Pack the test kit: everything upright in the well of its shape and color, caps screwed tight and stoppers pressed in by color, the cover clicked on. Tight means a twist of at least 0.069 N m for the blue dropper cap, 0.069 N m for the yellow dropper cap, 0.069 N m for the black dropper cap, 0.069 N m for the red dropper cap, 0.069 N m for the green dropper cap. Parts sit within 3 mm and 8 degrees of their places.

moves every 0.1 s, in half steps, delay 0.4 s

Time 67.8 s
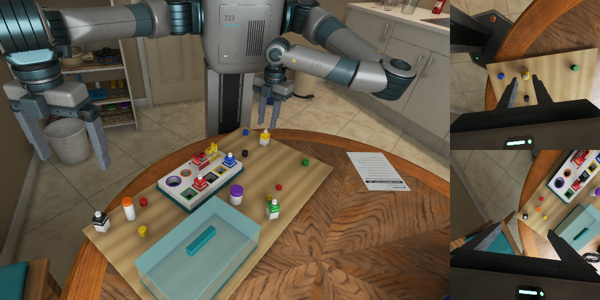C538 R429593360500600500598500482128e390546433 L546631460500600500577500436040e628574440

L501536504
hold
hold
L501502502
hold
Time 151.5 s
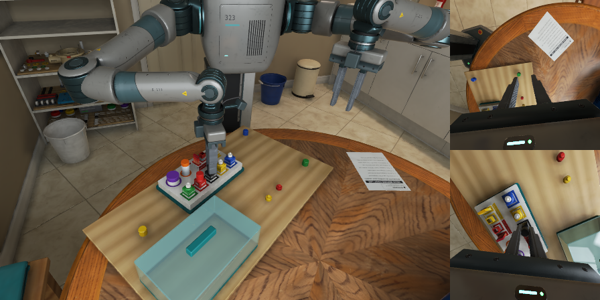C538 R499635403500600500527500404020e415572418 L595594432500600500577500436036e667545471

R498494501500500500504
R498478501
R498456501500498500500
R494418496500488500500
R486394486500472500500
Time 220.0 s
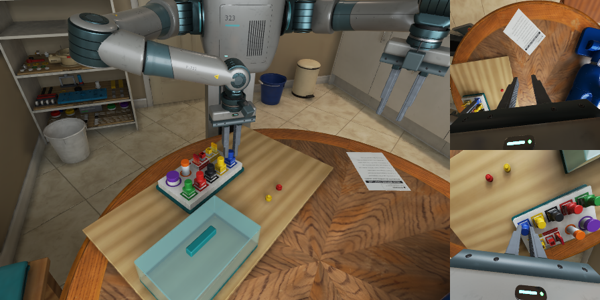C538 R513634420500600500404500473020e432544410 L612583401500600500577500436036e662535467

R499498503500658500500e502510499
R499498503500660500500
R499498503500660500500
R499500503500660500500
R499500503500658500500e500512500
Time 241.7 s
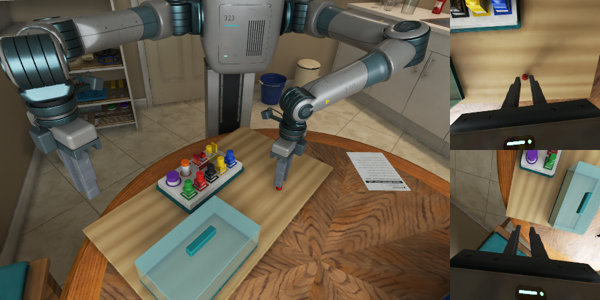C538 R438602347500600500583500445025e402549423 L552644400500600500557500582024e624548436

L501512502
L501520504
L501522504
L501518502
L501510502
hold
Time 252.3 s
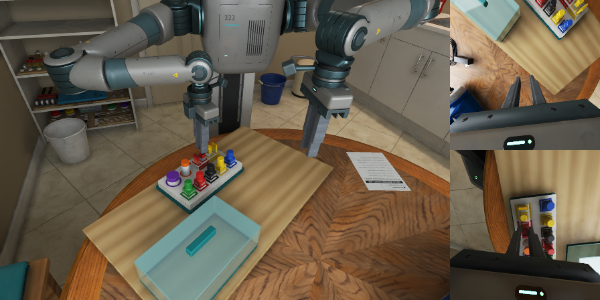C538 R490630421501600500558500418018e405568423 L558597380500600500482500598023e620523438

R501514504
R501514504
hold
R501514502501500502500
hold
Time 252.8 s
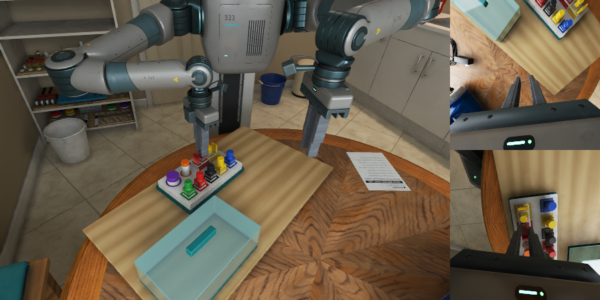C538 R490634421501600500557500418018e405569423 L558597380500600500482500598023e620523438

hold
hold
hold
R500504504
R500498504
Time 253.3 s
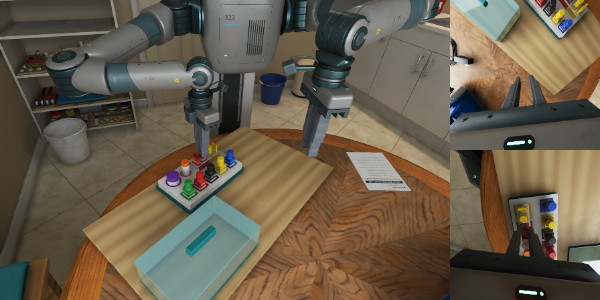C538 R490634421500600500557500418018e405570423 L558597380500600500482500598023e620523438

R500492504
R499488503
hold
R501490502
hold
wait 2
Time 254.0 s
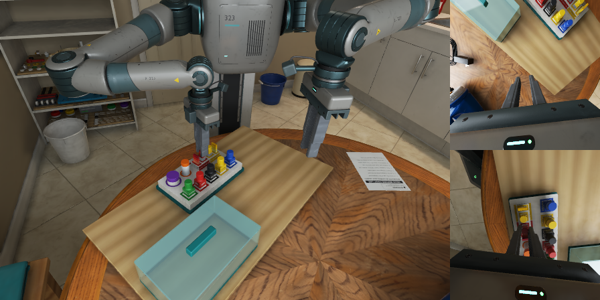C538 R490633421500600500557500418018e406570423 L558597380500600500482500598023e620523438

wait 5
R501504502
R501508502
R501508502
R501504502500500500515
R501502502500500500511
hold
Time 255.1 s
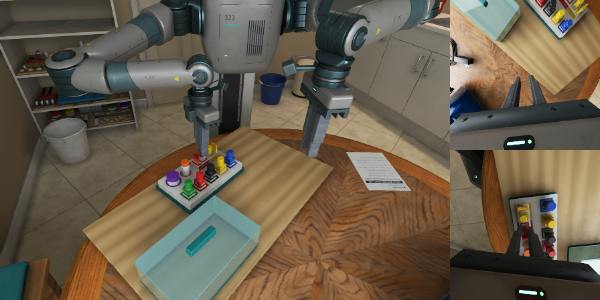C538 R490633421500600500557500418018e406569423 L558597380500600500482500598023e620523438

hold
R501496502500500500503
R502478499
R502458495
R504438471497496499500
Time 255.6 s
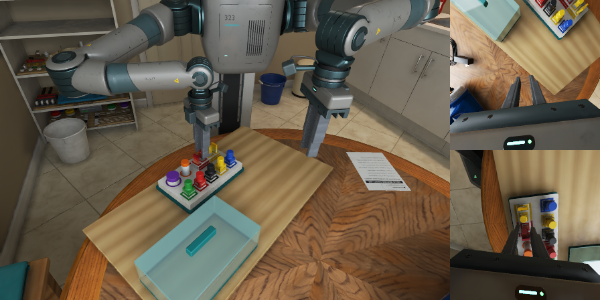C538 R490634421500600501557500418029e406570423 L558597380500600500482500598023e620523438

R507428440498492501500e511452485
R508438405500490500500e515456484
R511452382500488500500
R510470370500488500500
R511478365500488500500
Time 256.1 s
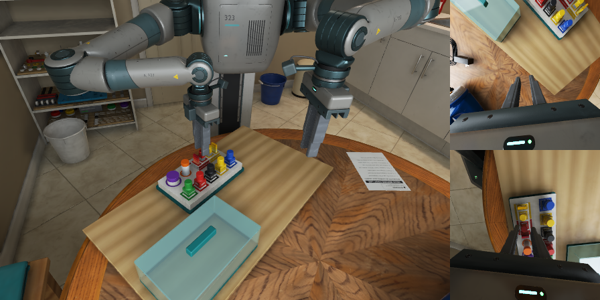C538 R490630420500600500558500418032e406568422 L558597380500600500482500598023e620523438

R511484361498488501500
R511486361498488501500
R511486361496488500500
R511486361496488500500e561484470
R511486361496488500500
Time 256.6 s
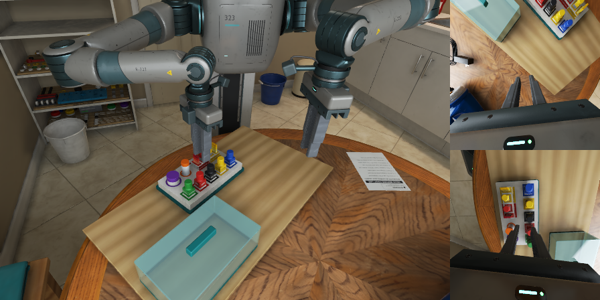C538 R492621399500600501564501423032e410561419 L558597380500600500482500598023e620523438

R511486361498488501500
R511486361498488501500
R511490361498488501500
R511496361496488501500
R509506368496488501500
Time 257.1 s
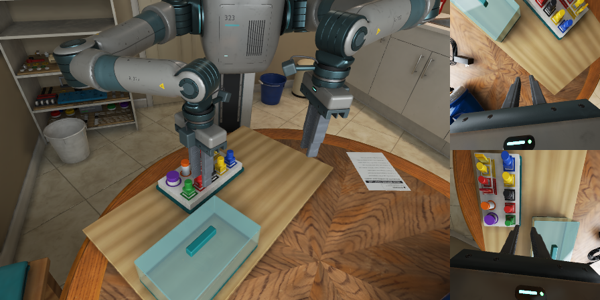C538 R494619372500600501569500428032e420559414 L558597380500600500482500598023e621523438

R508524398496490501500
R505538436
R503534469
R499522487
hold
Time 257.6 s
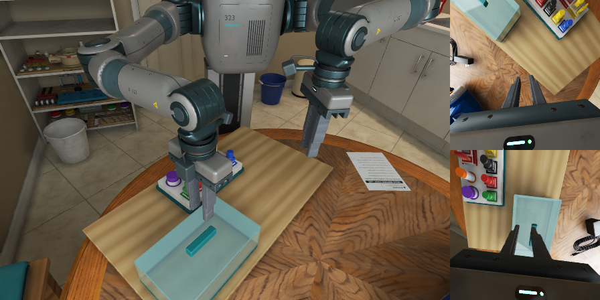C538 R496617346500600502575501434032e438556408 L558597380500600500482500598023e621523438

hold
hold
hold
R499512503e508500499
R499524503e509512501
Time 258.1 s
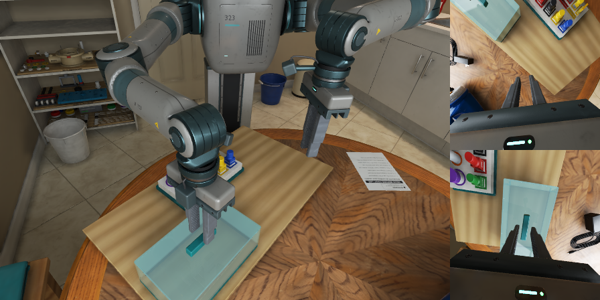C538 R497623337500600501577501436032e447558406 L558597380500600500482500598023e621523438

R499536503e511516500
R501538502
R501530504
hold
hold
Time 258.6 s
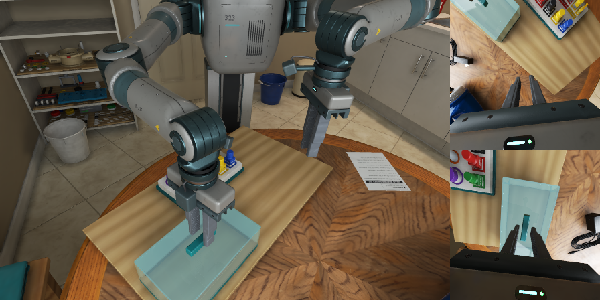C538 R497625337500600500577500436032e447558406 L558597380500600500482500598023e621523438

hold
hold
R501498502500500500468
hold
hold
hold
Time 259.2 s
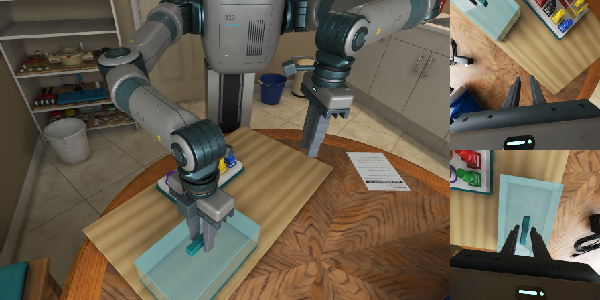C538 R497630337500600500577500436032e447561407 L558597380500600500482500598023e621523438

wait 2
R501476502
R500452504
R501412508
R500382522
R497378555
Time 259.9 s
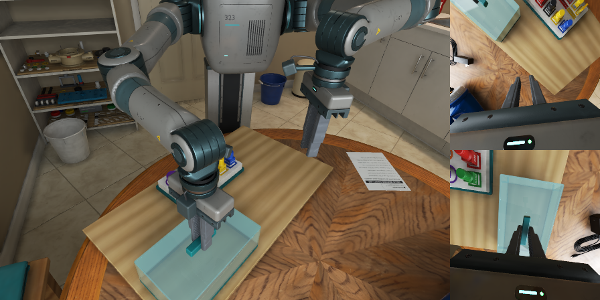C538 R497630337500600500577500436018e447561407 L558597380500600500482500598023e621523438

R494392590e428456513
R490424624e403476522
R489448644e399486528
R488466654502500499500e403498531
R488472659e413502529
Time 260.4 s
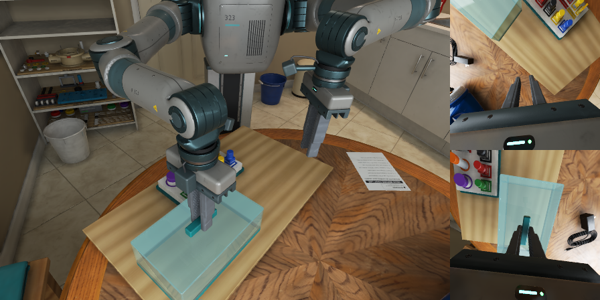C538 R497613341500600500577500436018e444554407 L558597380500600500482500598023e621523438

R489476661e423502529
R489476663e430502529
R489478663e440498527
R489480663e445498525
R489494661e453504522
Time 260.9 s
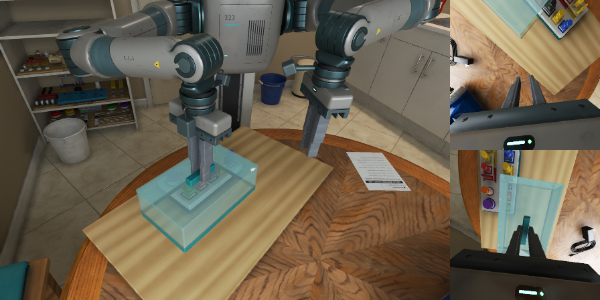C538 R494604367500600499577499436018e425551412 L558597380500600500482500598023e621523438

R490516652e461512521
R492560619e472534517
R495594581e482556513
R497606544e485558510
R500592522e492554507
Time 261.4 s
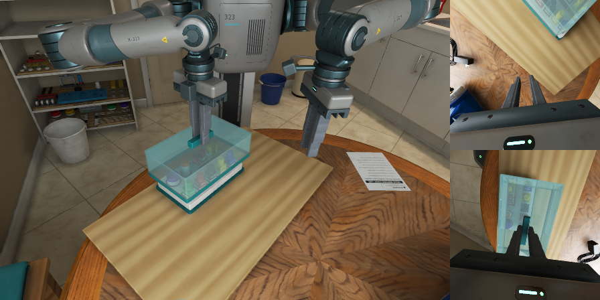C538 R492602397500600499577499436018e412550417 L558597380500600500482500598023e621523438

R502558510
R502528506
hold
hold
hold
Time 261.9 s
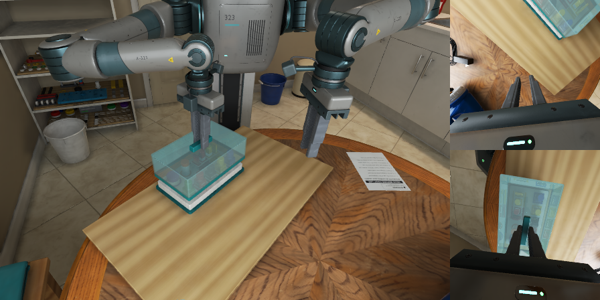C538 R491618409500600500577500436018e408558420 L558597380500600500482500598023e621523438

hold
R501498502
R500500500
R498506501
R498510501
R501516502
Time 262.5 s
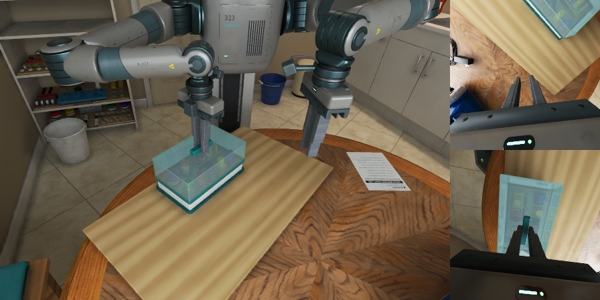C538 R491620409500600500577500436018e407561420 L558597380500600500482500598023e620523438

R501518502
R501520502
R501522502
R501520502
R501518502
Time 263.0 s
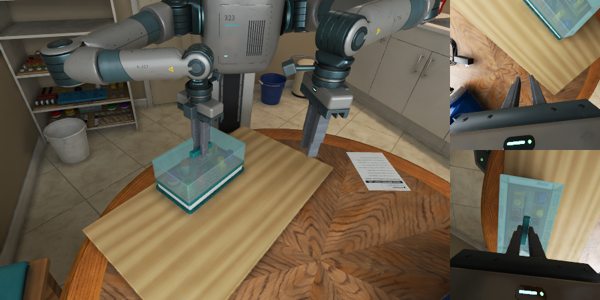C538 R491623409500600500577500436018e407562421 L558597380500600500482500598023e620523438

hold
hold
hold
hold
R501502502
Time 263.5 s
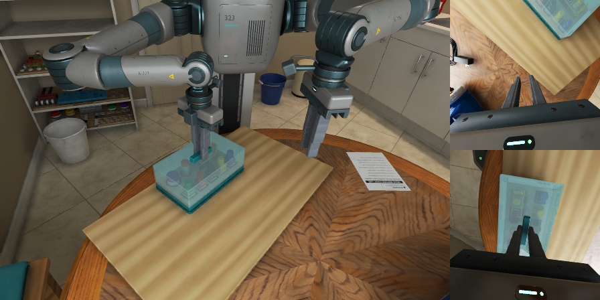C538 R491627409500600500577500436018e407564421 L558597380500600500482500598023e620523438

R501508502
R501512502
R501518502
R501522502
R501526502
R501528502
hold
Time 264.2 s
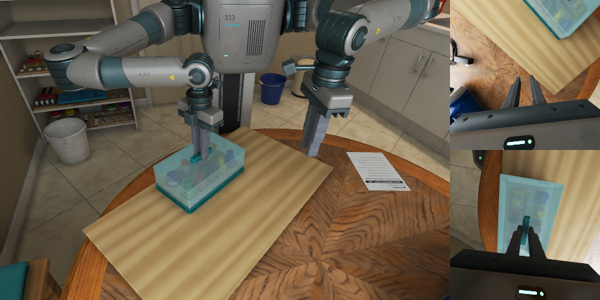C538 R491627409500600500577500436018e407565421 L558597380500600500482500598023e620523438

hold
hold
R499516503
R499510503
R499504503
R501498502
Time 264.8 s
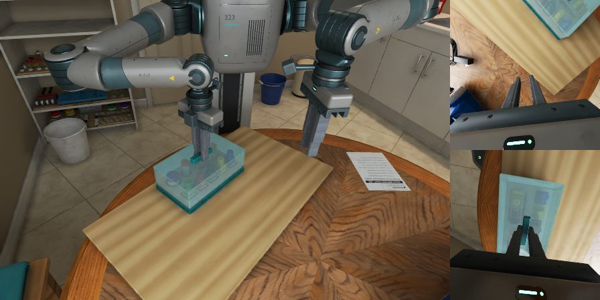C538 R491628409500600500577500436018e407565421 L558597380500600500482500598023e620523438

R501492502
R501486502
hold
hold
hold
hold
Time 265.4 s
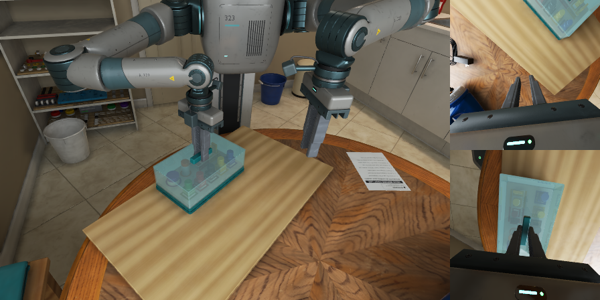C538 R491628409500600500577500436018e407565421 L558597380500600500482500598023e620523438

hold
hold
R501494502
R501500504
hold
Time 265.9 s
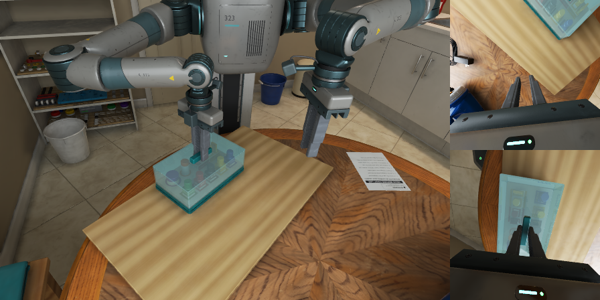C538 R491628409500600500577500436018e407565421 L558597380500600500482500598023e621523438

R501500504500500500515
R501498504501500502510
hold
R501502502
R501498502500500500500
R501480502
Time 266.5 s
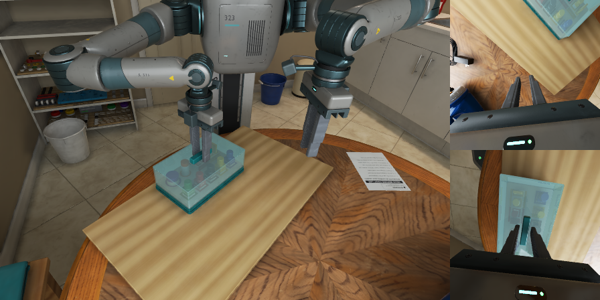C538 R491628409500600500577500436033e407565421 L558597380500600500482500598023e621523438

R501456502
R501424502
R501398502e505442492
R501380502e507430491
R501372504
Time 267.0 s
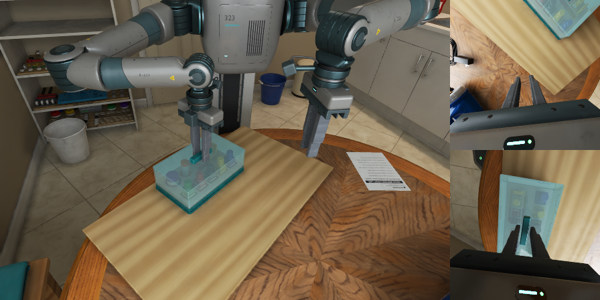C538 R491627409500600500577500436028e407565421 L558597380500600500482500598023e620523438

R501386504
R501408504
R501440504
hold
hold
